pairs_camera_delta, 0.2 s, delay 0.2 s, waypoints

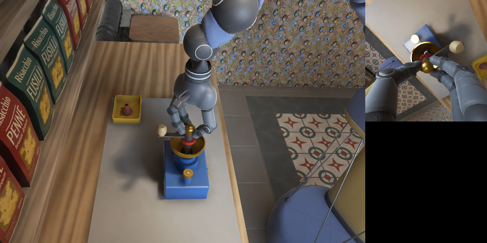R 22 19 824, -7 69 72, -78 -48 39, 15, tips 0 -19 176, 15 17 177, -15 18 177. Camera 843, 7 -69 -72

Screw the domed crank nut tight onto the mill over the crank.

position x=-1 y=+1 z=-1 rotation rx=-3.3 ry=+33.2 rz=+34.4 grip=-15 thumb thumb_x=+0 thumb_y=+40 thumb_z=-24 index index_x=+0 index_y=-31 index_z=-15 middle middle_x=+0 middle_y=-30 middle_z=-15
